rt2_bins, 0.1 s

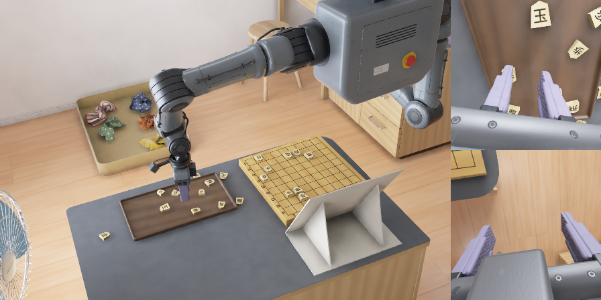R 376 -168 194, 25 21 -95, 97 -3 25, 94. L 240 528 72, 0 0 -100, 92 -39 0, 36. Base. Camera -1150 994 1305, 74 -33 -59, -45 -89 -7

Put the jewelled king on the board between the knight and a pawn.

0 128 128 128 128 128 128 0 135 140 123 128 128 138 157 128 128 128
